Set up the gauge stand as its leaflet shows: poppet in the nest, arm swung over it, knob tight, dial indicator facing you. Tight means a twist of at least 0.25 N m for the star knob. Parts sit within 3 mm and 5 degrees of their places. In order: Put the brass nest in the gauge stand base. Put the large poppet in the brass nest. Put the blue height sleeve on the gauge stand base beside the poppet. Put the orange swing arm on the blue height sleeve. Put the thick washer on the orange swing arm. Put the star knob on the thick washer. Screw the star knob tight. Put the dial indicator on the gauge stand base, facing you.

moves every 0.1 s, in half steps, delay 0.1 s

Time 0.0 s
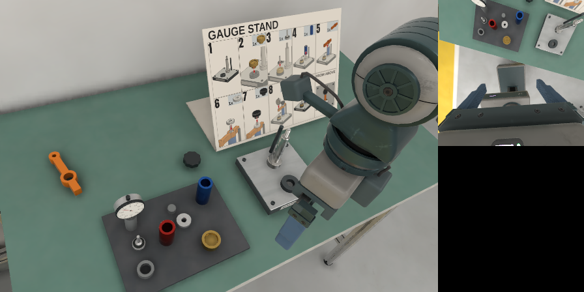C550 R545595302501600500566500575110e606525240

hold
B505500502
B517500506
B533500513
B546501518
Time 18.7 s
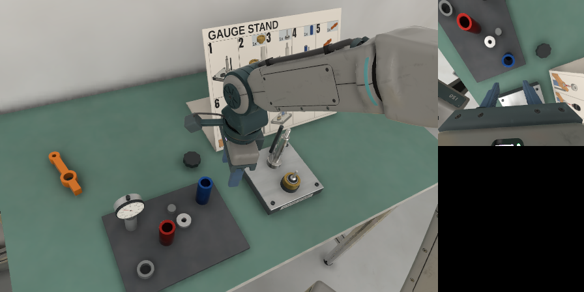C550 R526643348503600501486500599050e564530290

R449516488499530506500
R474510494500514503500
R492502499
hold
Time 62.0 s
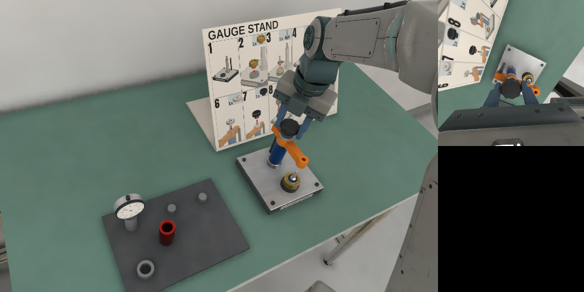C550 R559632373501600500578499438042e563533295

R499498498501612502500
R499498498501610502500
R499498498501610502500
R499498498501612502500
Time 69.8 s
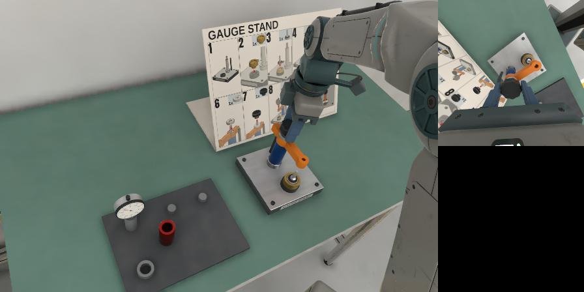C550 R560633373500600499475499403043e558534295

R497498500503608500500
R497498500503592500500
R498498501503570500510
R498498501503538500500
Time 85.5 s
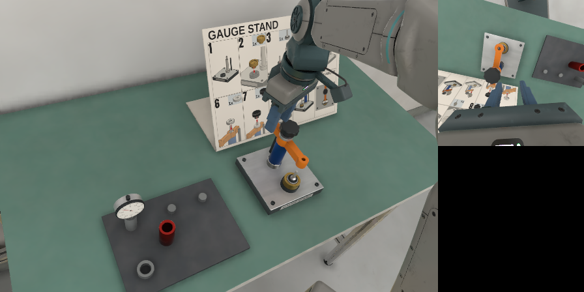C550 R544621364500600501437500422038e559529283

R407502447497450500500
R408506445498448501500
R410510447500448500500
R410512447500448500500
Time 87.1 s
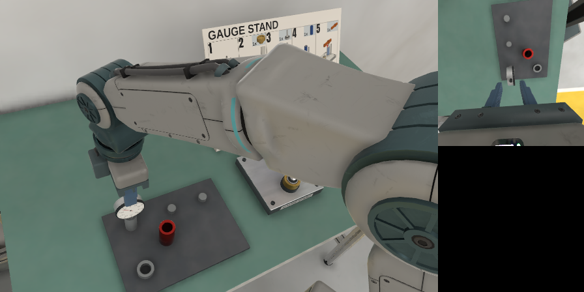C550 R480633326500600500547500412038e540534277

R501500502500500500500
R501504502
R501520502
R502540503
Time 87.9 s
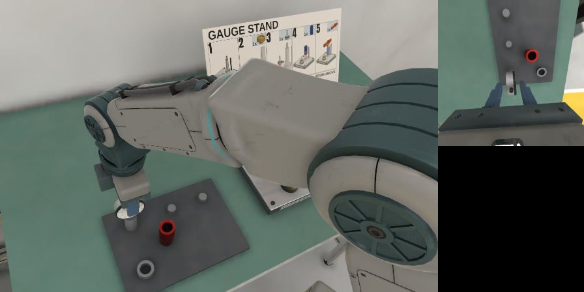C550 R480644327500600500547500412038e536537279

R500522500
hold
hold
R500498500500500500462
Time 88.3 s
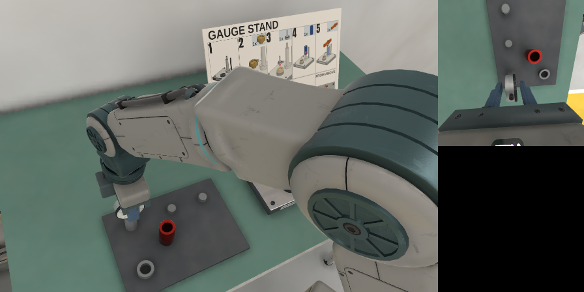C550 R480648327500600500547500412038e534538280

hold
hold
R500500500
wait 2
R500476500
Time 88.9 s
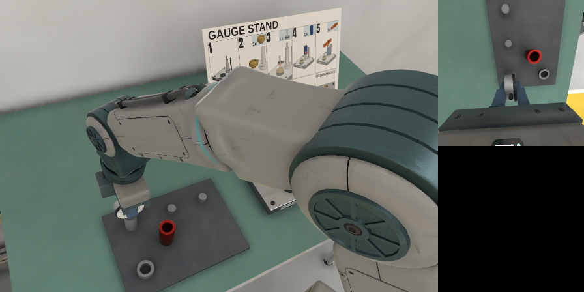C550 R480648327500600500547500412019e534538280

R500446500
R500418500
R506404501
R534412510
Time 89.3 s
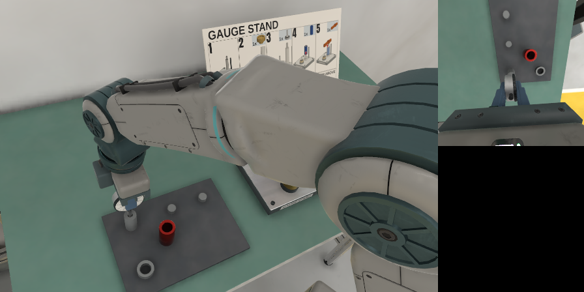C550 R480635326500600500547500412019e541534277

R566428523
R588446533
R596460534
R600466536
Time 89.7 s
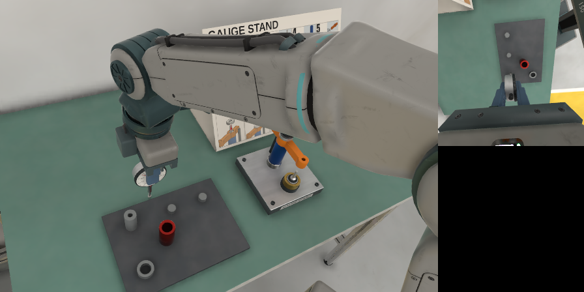C550 R495621332500600500547500412019e555529275

R602468535
R603472536
R600474536
R603478536
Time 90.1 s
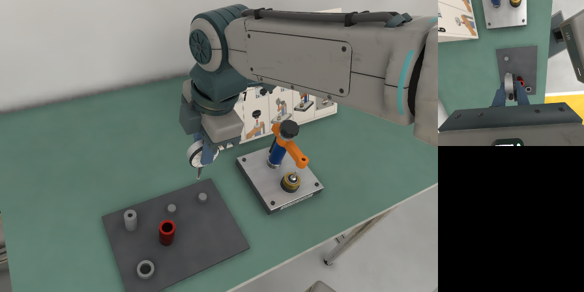C550 R517615339500600500547500412019e567526273

R603478536
R603482536
R603484536
R606490537
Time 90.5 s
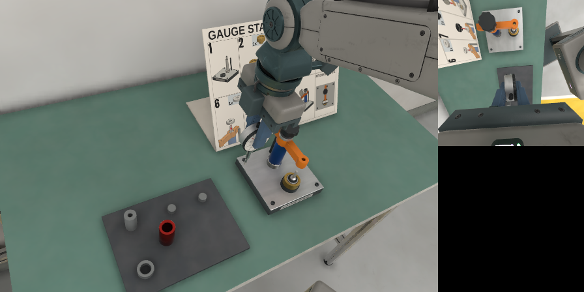C550 R536611346499600500548500412019e573525271

R606496537
R600506536502502499500
R590516531
R562526521
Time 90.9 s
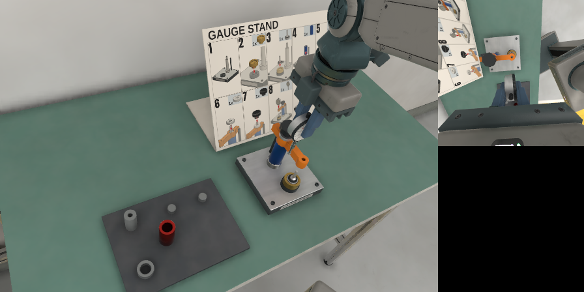C550 R561611355499600500547500412019e575526273

R533530511
R511522505
R501510502
R500504500
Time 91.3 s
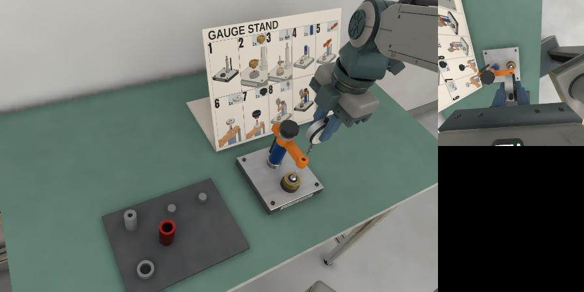C550 R567616357500600500547500412019e573526275

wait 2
R500498500
hold
R500502500
R499508498
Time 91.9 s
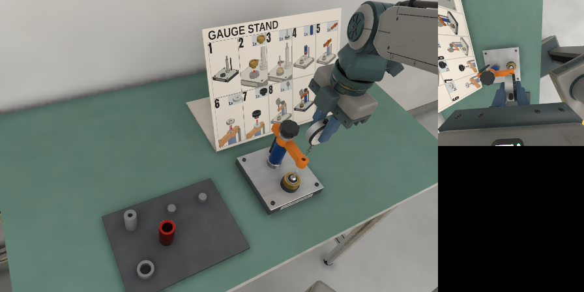C550 R567616357500600500547500412019e573526276

R499510498
R497510500500498500500
R498510501
R498510501
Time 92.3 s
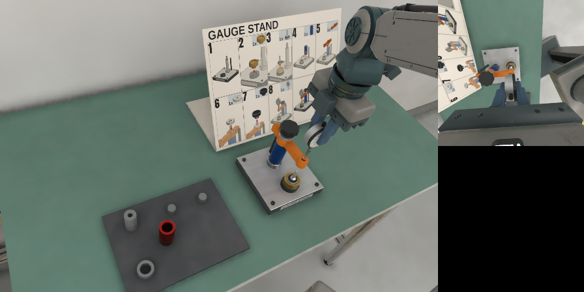C550 R567619357500600500547500412019e572526276

R499510498
R499510498
R499508498
R499508498
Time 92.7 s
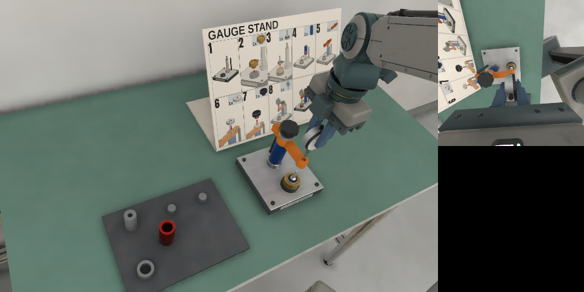C550 R567621357500600500548500412019e572526277

R499510498
R500510500
R501510502
R503508500
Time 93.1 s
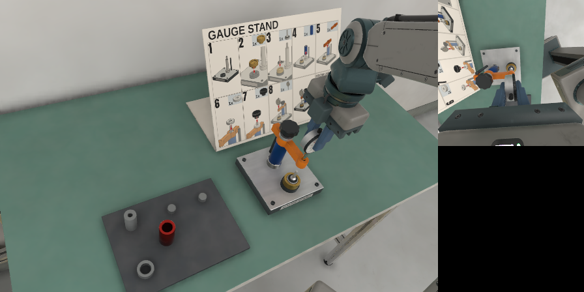C550 R567623357500600500548500412019e571527278

R503510500
R500510500
R500510500
R499510498
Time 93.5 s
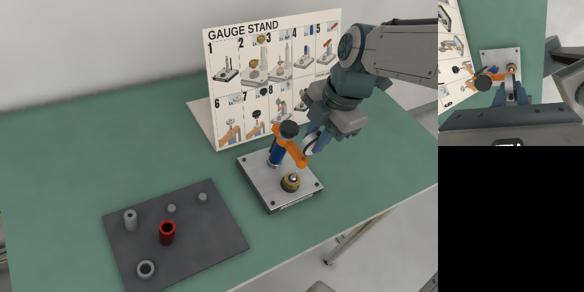C550 R567625357500600500547500412019e570527279

R499510498
R500508500
R500508500
R500510500
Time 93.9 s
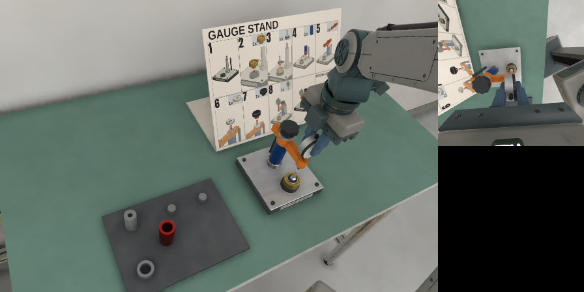C550 R567628357500600500548500412019e569527280

R500510500
R500510500
hold
hold
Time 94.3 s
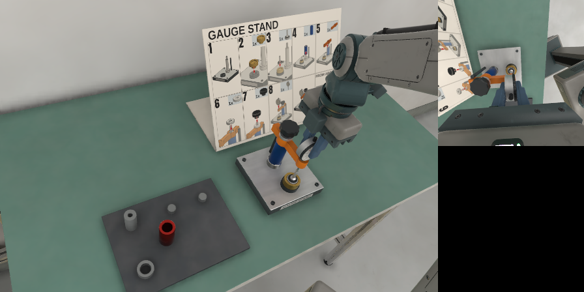C550 R567630357500600500547500412019e568527281

R500502500500500500514
hold
hold
hold
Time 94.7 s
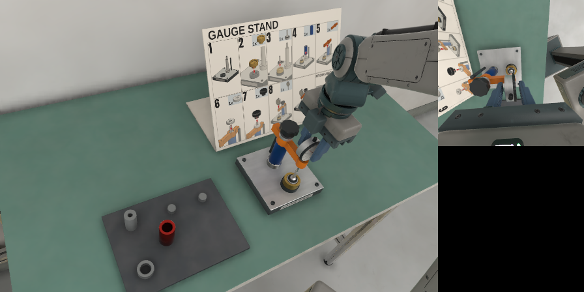C550 R567630357500600500547500412033e568527281

R500496500
R500476500
R499450498
R501422494
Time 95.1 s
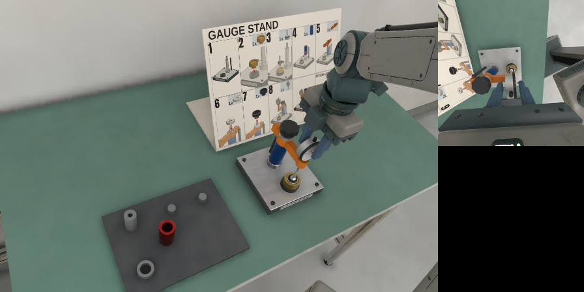C550 R567625357500600500547500412033e570527279

R505406489
R516408471
R528424453
R526450451
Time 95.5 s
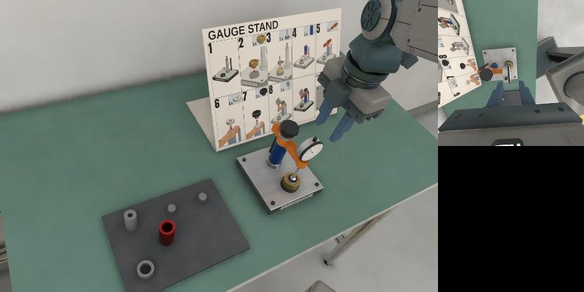C550 R570606351500600501548501412033e582525267

R519474461
R510492480
R504498492
hold
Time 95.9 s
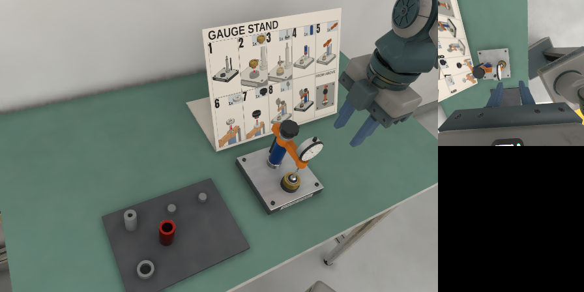C550 R573603346500600500548500412033e588525261

hold
hold
hold
hold
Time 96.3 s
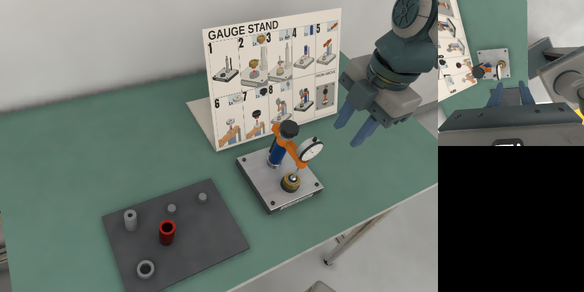C550 R573603346500600500548500412033e588525261

hold
hold
hold
hold
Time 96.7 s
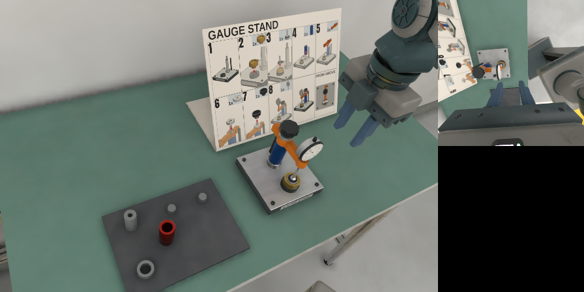C550 R573603346500600500548500412033e588525261

done
